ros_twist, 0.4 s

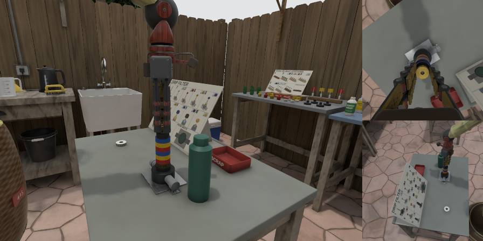R 587 -28 182, 0 0 -100, 27 96 0, 31. Base. Camera 481 -540 338, 29 92 -27, 96 -29 2

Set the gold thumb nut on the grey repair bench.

twist: {linear: {x: 0.000, y: 0.000, z: 0.001}, angular: {x: 0.00, y: -0.01, z: -1.60}}
gripper: {position: 0.038}
cmd_vel: {linear: {x: 0.000, y: 0.000}, angular: {z: 0.000}}
